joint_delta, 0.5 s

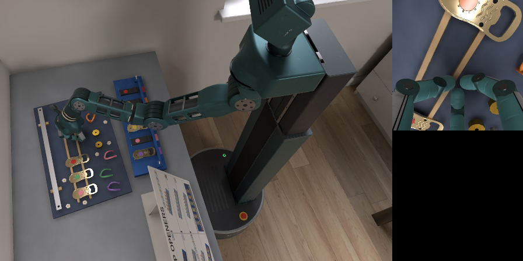R joints 19 48 61 17 -72 155, 659 -160 27, 1 0 -100, -99 -12 -1, 8, tips 0 -13 149, 11 6 150, -10 6 150. Torso joints 579. Base. Camera 418 488 1135, -19 -46 -87, -97 24 9

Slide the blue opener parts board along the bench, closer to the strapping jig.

R499501496496501502521t500487504i509505502m490506502 B500500500
